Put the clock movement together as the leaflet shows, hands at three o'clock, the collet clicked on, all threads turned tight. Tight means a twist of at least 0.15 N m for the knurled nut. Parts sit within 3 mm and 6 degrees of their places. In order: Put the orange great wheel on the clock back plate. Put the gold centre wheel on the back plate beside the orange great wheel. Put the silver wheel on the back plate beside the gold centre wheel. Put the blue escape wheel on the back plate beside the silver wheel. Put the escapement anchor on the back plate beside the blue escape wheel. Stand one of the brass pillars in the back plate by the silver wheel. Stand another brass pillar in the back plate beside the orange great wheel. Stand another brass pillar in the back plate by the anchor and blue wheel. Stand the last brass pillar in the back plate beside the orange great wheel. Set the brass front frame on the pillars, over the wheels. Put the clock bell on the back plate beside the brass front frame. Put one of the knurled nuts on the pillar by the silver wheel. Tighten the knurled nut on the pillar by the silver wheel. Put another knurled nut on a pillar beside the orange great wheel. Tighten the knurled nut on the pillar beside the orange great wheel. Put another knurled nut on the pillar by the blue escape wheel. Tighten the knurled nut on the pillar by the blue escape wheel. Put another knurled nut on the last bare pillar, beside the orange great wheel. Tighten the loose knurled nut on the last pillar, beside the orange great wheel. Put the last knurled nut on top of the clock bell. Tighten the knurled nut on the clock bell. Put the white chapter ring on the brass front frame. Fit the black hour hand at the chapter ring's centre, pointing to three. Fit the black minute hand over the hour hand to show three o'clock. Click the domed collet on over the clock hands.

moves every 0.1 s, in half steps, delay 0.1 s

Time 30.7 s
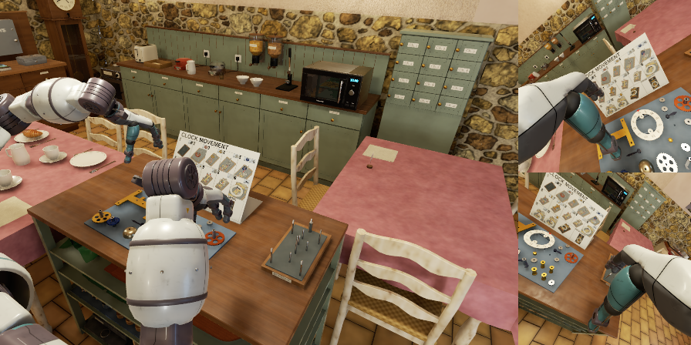C530 R467631406500600500549500587119t521486652i530630654m506630655e457657303 L400623501500600500451499413119t521514652i530370654m506370654e281598514

hold
R500498500 L500496500
R500490500e500492500 L500490500e508510506
R499480498e500482500 L499480498e515514509
R499470498e499472498 L499472498e514506507
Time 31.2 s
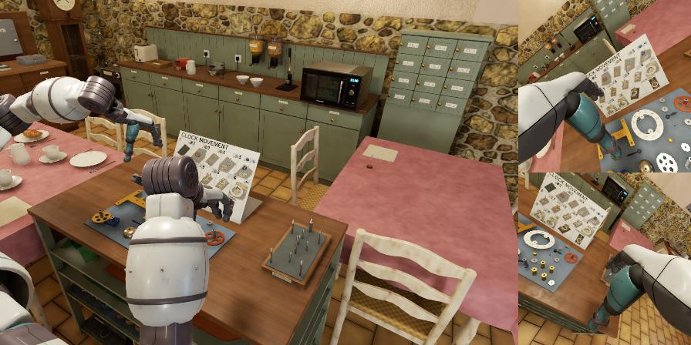C530 R467629406500600500549500587119t521486652i530630654m506630655e457656303 L400622501500600500451500413119t521514652i530370654m506370654e281599515

R499466498e499464496 L498464501e513496503
R499456498e497454495 L499454498e513488501
R500450500e497446495 L499450498502500499500e514482498
R500442500502500499500e498438494 L499444498e514476496
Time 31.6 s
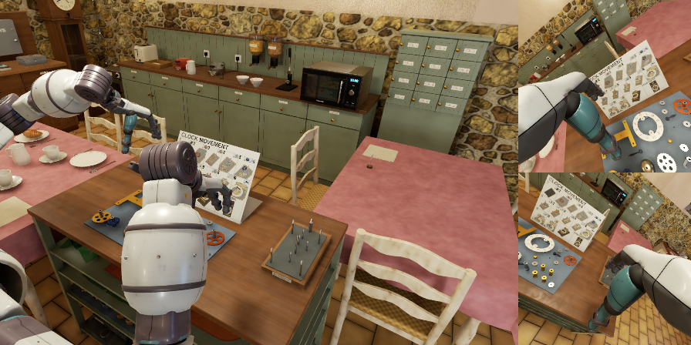C530 R467619406500600500549500587119t521486652i530630654m506630655e456645302 L399611500500600500451500413119t521514652i530370654m506370654e285597515

R498448501e497446495 L500450500e511474495
R498456501e497454495 L500456500e509474496
R500460500e497456497 L501460502e507474496
R502460499e497458497 L500460500e505472497
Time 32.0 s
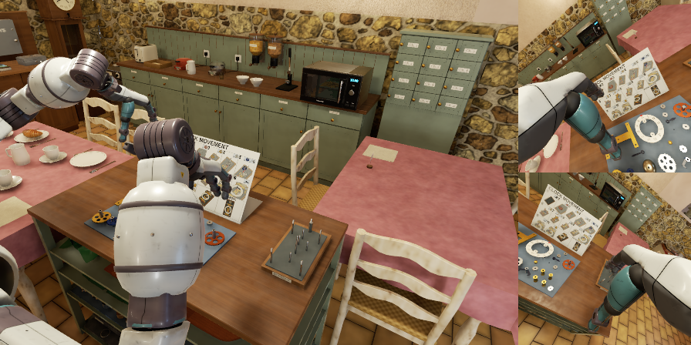C530 R467609406500600501549499587119t521486652i530630654m506630655e456634301 L399601500500600500451500413119t521514652i530370654m506370654e287592515

R500456500e497452497 L499456498e507472496
R500452500e497448495 L499452498e507468494
R499458498e497456495 L500458500e505470495
R499462498e497462497 L500464500e505472497
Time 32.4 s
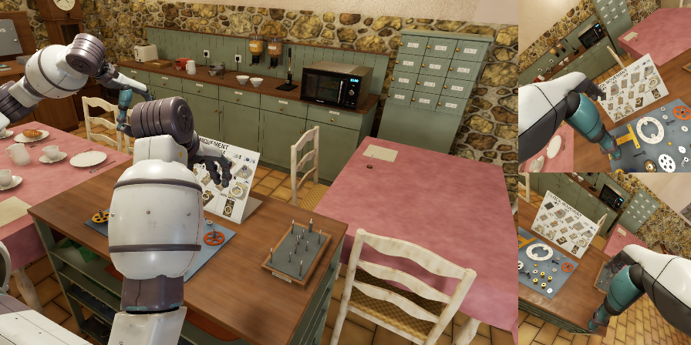C530 R467599405500600501549499587119t521486652i530630654m506630655e455624300 L399591500500600500451500413119t521514652i530370654m506370654e288585514

R500460500e497456495 L500458500e505468495
R500458500e496454493 L500458500e505468495
R500456500e496452493 L500456500e503466495
R500452500501500498500e496450493 L499452498e502464493
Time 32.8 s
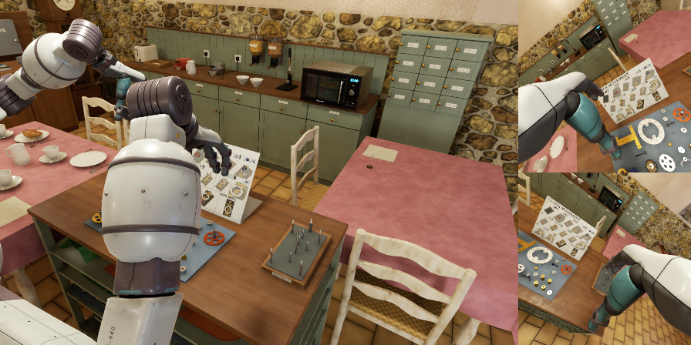C530 R467590405500600501548499587119t521486652i530630654m506630655e454613299 L399582500500600500451500413119t521514652i530370654m506370654e289579512

R498452499e496448491 L499450498e502462493
R498454499e496448491 L499454498e500462492
R500456500e496448491 L500456500502500499500e500464492
R502454499e495444487 L500454500e502464491
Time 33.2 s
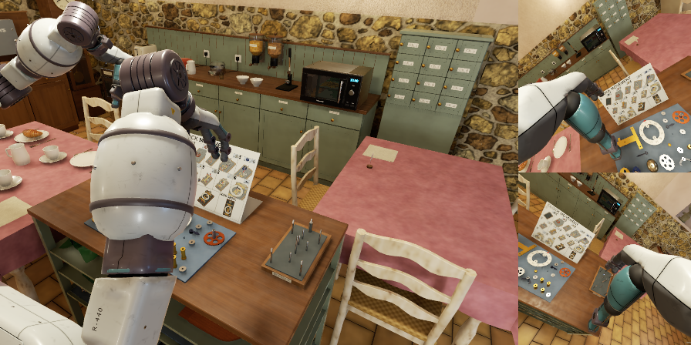C530 R467580405501600501548498587119t521486652i530630654m506630655e453602297 L399572500500600501451501413119t521514652i530370654m506370654e289570511

R499458498e495448487 L500458500e500466492
R499470498e496466491 L499470498e498476492
R500468500e493460489 L499468498e501476489
R500454500e489438482 L500454500e500464484
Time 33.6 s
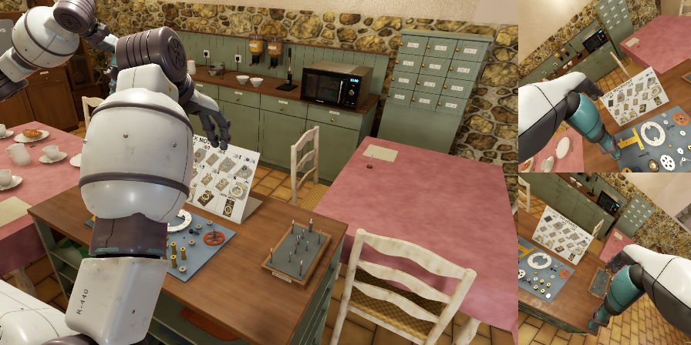C530 R467572405501600502548498588119t521486652i530630654m506630655e452592295 L399564500501600501451501413119t521514652i530370654m506370654e289564508

R499454498e486428477 L500454500e499462482
R498462501e485430475 L498462501e499470482
R501470502e485432473 L501470502e497476480
R503478503500500500500e485438473 L503484503498500501500e497484480
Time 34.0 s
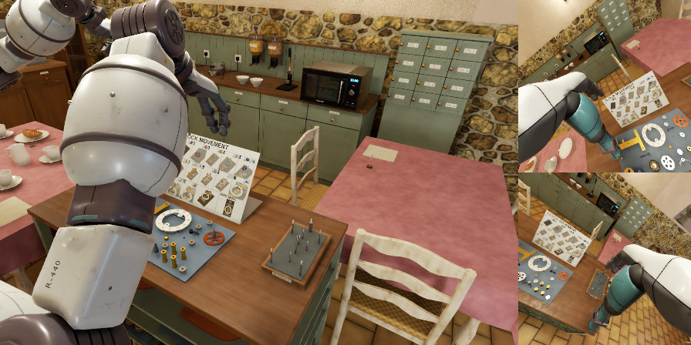C530 R466564405501600501548499588119t521486652i530630654m506630655e449575289 L399555500501600501451501413119t521514652i530370654m506370654e289557504

Re487454481 L503496505e503500487
R503504505499500502500 L503508505e509518496
R503504505 L503510505
L502494501500500500500
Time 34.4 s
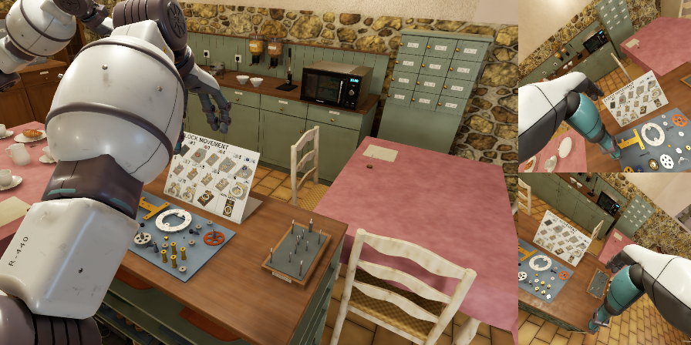C530 R467564406499600499548501588119t521486652i530630654m506630655e446567285 L400557501500600499451500413119t521514652i530370654m506370654e290559503

hold
hold
hold
B500499500
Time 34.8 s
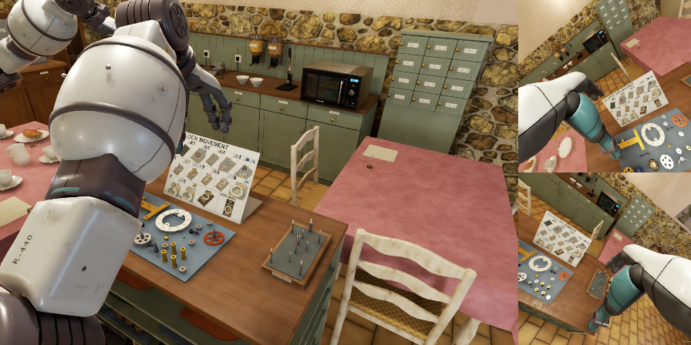C530 R467563406500600500548500588119t521486652i530630654m506630655e446567286 L400556501500600499451499413119t521514652i530370654m506370654e290559503

R500498500 B500498500
B500495501
B500493501
B500491502
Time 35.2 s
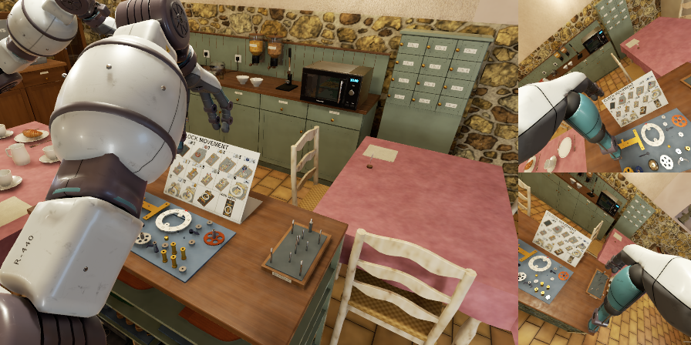C530 R468563406500600500548500588119t521486652i530630654m506630655e447567285 L400556501500600499451499413119t521514652i530370654m506370654e291559502

B500489502
L499498498 B500487502
B500485502
B500483503
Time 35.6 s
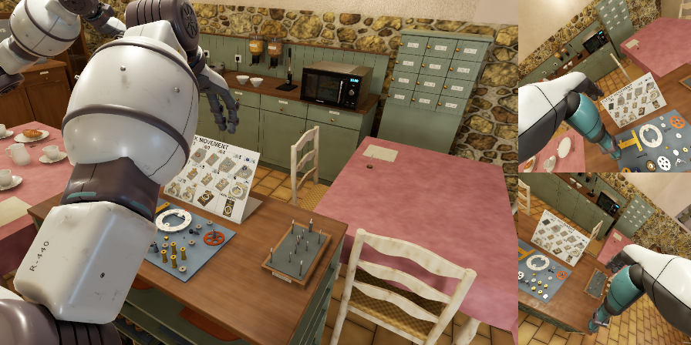C530 R473563404500600500548500588119t521486652i530630654m506630655e453567283 L405556498500600499452499413119t521514652i530370654m506370654e295559499

B500481504
B500479504
B500477504
B500475504
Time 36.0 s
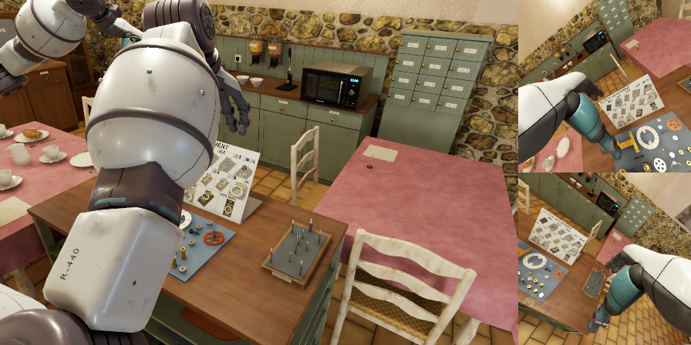C530 R480563402500600500547500588119t521486652i530630654m506630655e462567281 L411556495500600499453499412119t521514652i530370654m506370654e301559495

B500474504
B501473504
B501471505
B500469505
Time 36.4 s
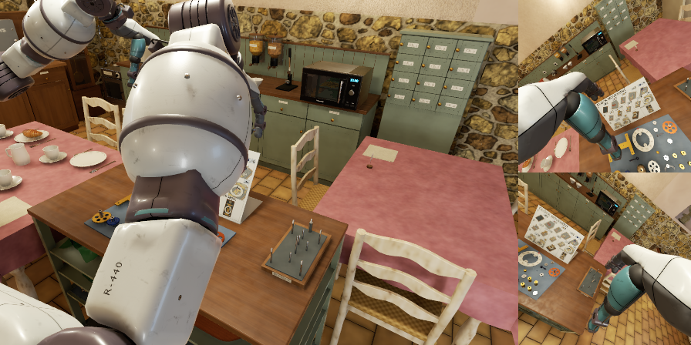C530 R490563399500600500546500589119t521486652i530630654m506630655e473567278 L419556491500600499454499411119t521514652i530370654m506370654e310559489

B500468506
B500466506
B500465506
B500464506
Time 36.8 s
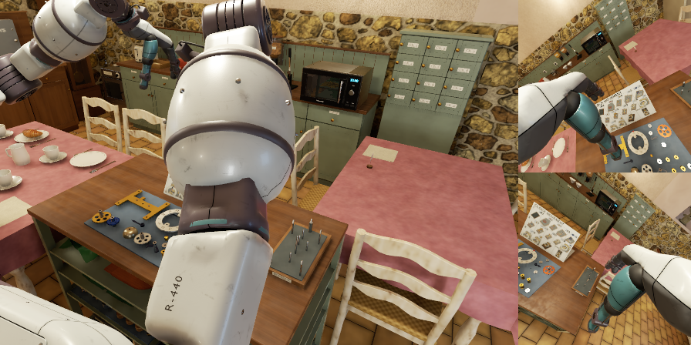C530 R502563395500600500544500590119t521486652i530630654m506630655e487567274 L429556486500600499455499411119t521514652i530370654m506370654e320559483

B501463506
B501462506
B500462506
B500461507
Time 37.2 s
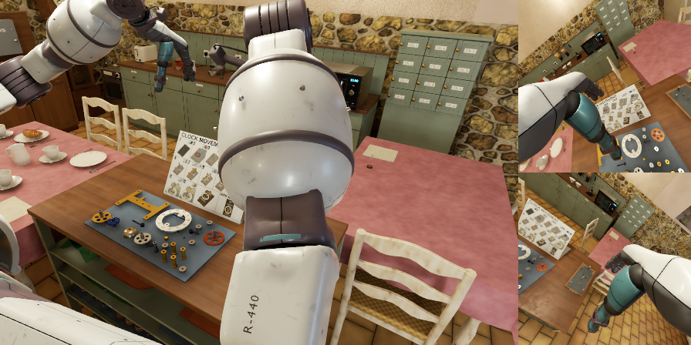C530 R515563392500600500542500591119t521486652i530630654m506630655e503567270 L442556481500600499457499410119t521514652i530370654m506370654e332559476

B500460507
B501459507
B501459507
B500459507
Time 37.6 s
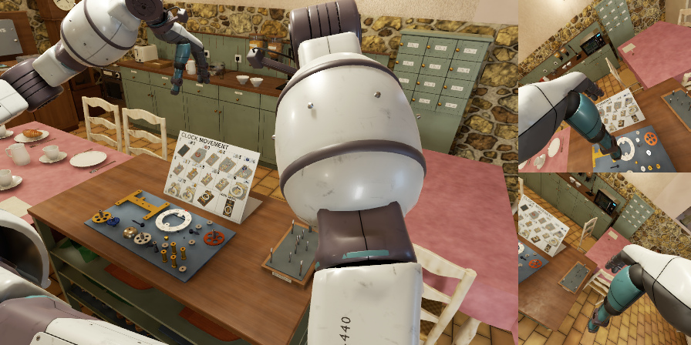C530 R530563388500600500540500591119t521486652i530630654m506630655e520567266 L454555476500600499459500409119t521514652i530370654m506370654e345559468

B500459507
B500459507
B501459507
B501459507
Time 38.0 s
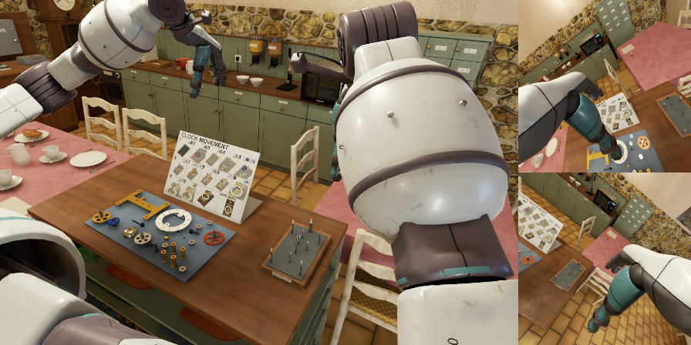C530 R543563385500600500539500592119t521486652i530630654m506630655e533567263 L465556472500600499460499408119t521514652i530370654m506370654e355559462

B500459507
B500459507
B500460507
B501460506
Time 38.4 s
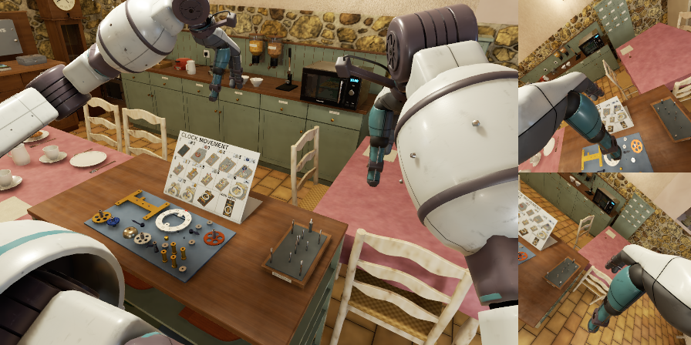C530 R559563381500600500537500593119t521486652i530630654m506630655e555567259 L480556466500600499463499407119t521514652i530370654m506370654e371559454

B500461506
B500462506
B500463507
B501464506
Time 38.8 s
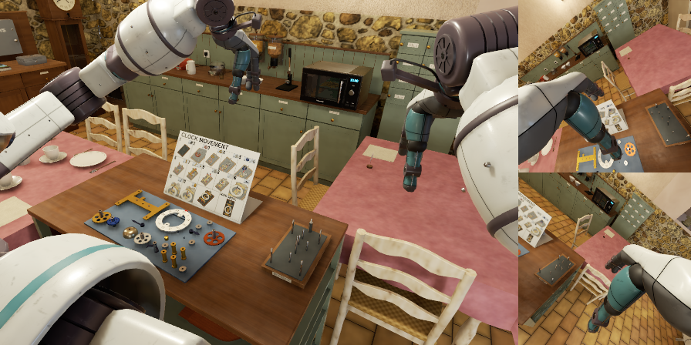C530 R573563378500600500535500594119t521486652i530630654m506630655e571567256 L493556462500600499464499407119t521514652i530370654m506370654e384559447

B501465506
B500467506
B500468506
B500469505
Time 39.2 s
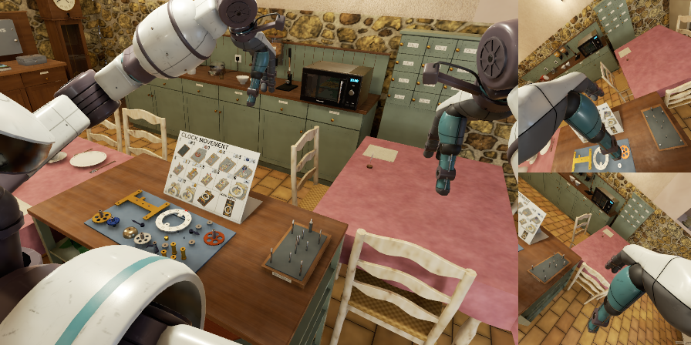C530 R586563376500600500533500594119t521486652i530630654m506630655e585567254 L504556459500600499466499406119t521514652i530370654m506370654e395559442

B500470505
B500472505
B500474504
B501475504
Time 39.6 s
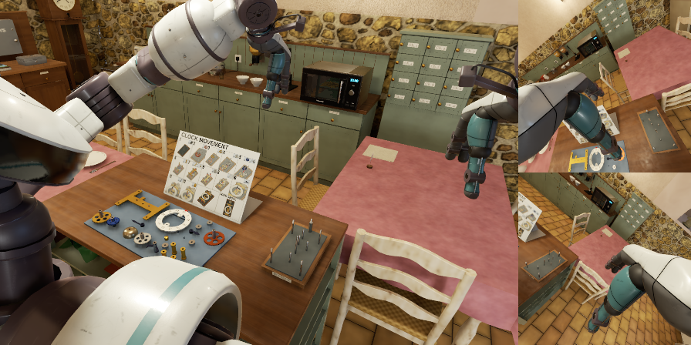C530 R595563375500600500532500595119t521486652i530630654m506630655e595567253 L512556456500600499467499406119t521514652i530370654m506370654e402559439

B501477504
B500479504
B500481503
B500482503
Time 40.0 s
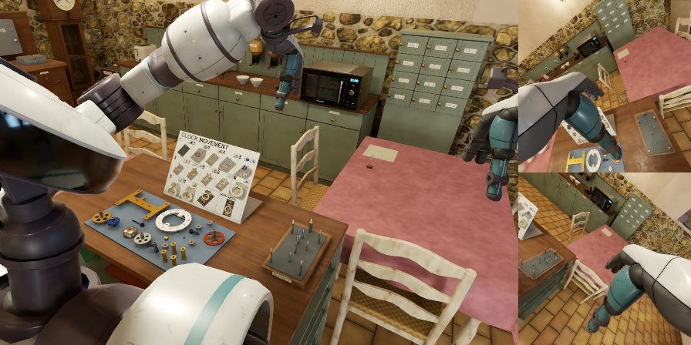C530 R603563374500600500531500595119t521486652i530630654m506630655e605567252 L519556454500600499468499405119t521514652i530370654m506370654e410559435

B500484502
B500487502
B500489502
B500491502
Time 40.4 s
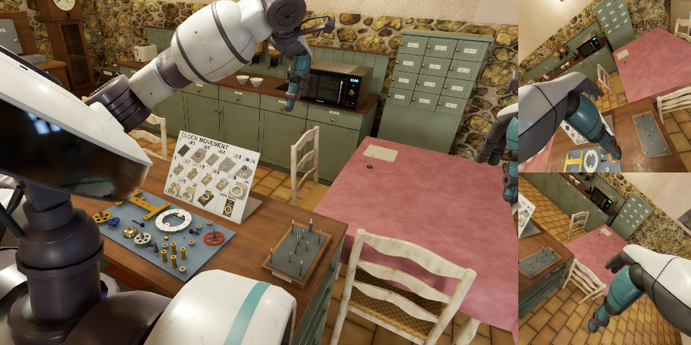C530 R609563373499600500530500595119t521486652i530630654m506630655e613567251 L525556452500600499469499405119t521514652i530370654m506370654e417559432

B500493501
B500495501
hold
hold
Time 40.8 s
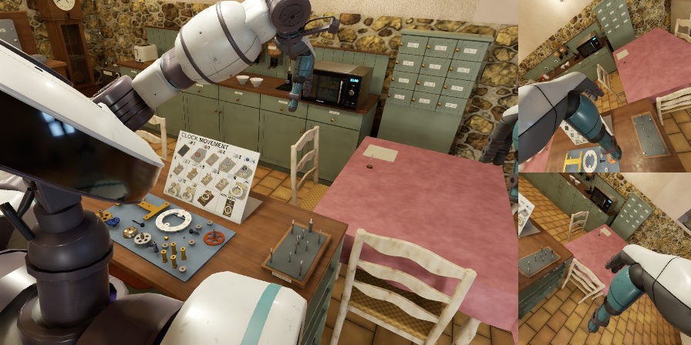C530 R611563373500600500530500595119t521486652i530630654m506630655e615567250 L526556452500600499469499405119t521514652i530370654m506370654e418559432

hold
hold
hold
Li501500500m501500500
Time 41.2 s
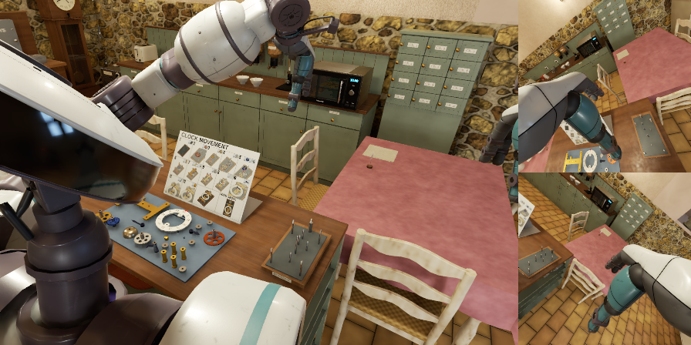C530 R611563373500600500530500595119t521486652i530630654m506630655e615567250 L526556452500600499469499405119t521514652i530370654m506370654e418559432

Li503500500m502500500
Lm503500500
Li503500500
hold
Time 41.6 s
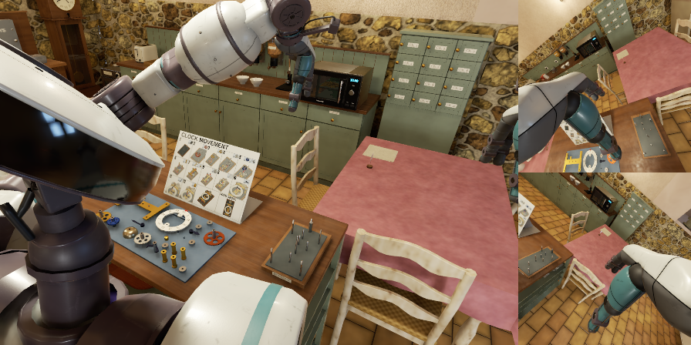C530 R611563373500600500530500595119t521486652i530630654m506630655e615567250 L526556452500600499469499405119t521514652i533371654m509370654e418559432

hold
hold
R494506502500494500500 L496502501500502500500t500499500i500504501m500501500e490496501
R486514502500488500500 L491506504500506500500t500496501i500507501m500505500e474490503
